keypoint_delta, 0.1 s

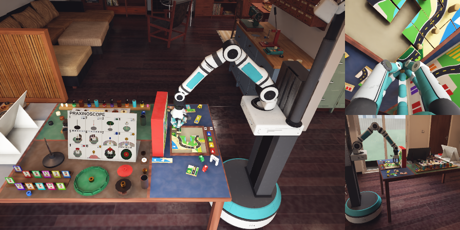R 58 1035 1248, -2 100 -1, -98 -2 18, 6, tips 0 -11 146, 10 -3 146, 6 8 146, -7 9 146, -11 -3 146. Base. Camera 1880, 1 60 80, 100 -2 0

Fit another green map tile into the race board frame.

R500502499495500501507500498t500512493i483505489m489485488r510487490l518507488 B500500500
